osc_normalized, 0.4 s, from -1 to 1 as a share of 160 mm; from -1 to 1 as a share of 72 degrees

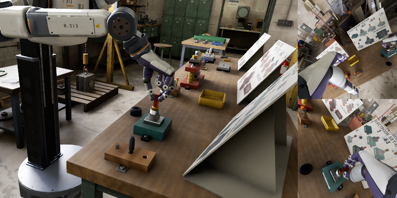R 658 -334 965, 2 1 -100, 84 54 3, 7, tips 14 36 124, 24 59 125, 6 57 125, -10 43 56, -22 42 51. L 517 -59 1269, 0 0 -100, -100 0 0, 96, tips 15 12 123, 21 -106 124, 4 -106 125, -13 -107 122, -28 -104 102. Camera 832 -931 1192, -29 89 -36, 93 35 10

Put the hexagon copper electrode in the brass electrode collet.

[0.000, 0.000, 0.000, 0.000, 0.000, 0.000, 0.66, 0.000, -0.026, 0.001, 0.002, 0.021, 0.000, 0.000, 0.036, -0.001, 0.000, 0.000, 0.000, 0.000, 0.000, 0.000, 0.000, 0.000, 0.000, 0.000, 0.000, 0.000, -1.00, 0.000, 0.000, 0.000, 0.000, 0.000, 0.000, 0.000, 0.000, 0.000, 0.000, 0.000, 0.000, 0.000, 0.000, 0.000]
